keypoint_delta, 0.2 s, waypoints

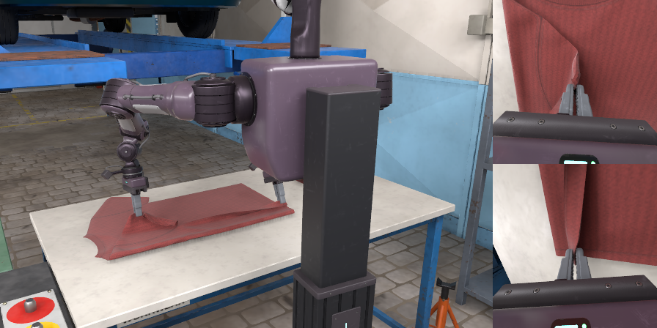R 127 642 1591, 20 92 -34, -48 40 78, 5. L -363 611 1413, 9 98 -15, -51 18 84, 5. Base. Camera 681, 0 30 95, 100 0 0

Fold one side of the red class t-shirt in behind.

R498505503505497495501501501 L498515502498500503503498495
